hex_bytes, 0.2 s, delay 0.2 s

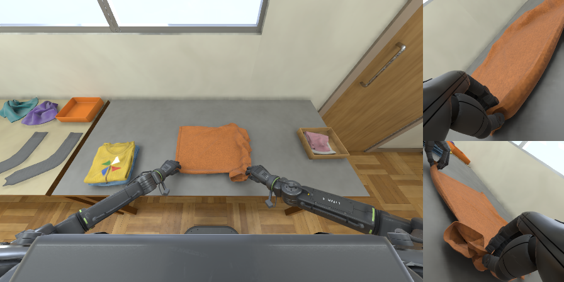R 179 645 256, -24 92 30, -58 -38 72, 0, tips 15 36 102, 17 49 105, 4 48 105, -11 43 103, -23 46 92. L -177 690 306, 16 95 27, -48 31 -82, 0, tips 14 -37 102, 18 -48 106, 3 -47 105, -11 -41 102, -23 -43 92. Base. Head 0 54. Camera 1491, 0 81 58, 100 0 0

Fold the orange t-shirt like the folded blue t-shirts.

82F78E85E7ED8197D7FFF80080080080080080080080080080080080080080080080481280E800800800FFF800800800800800800800800800800800800800800800800800800800800
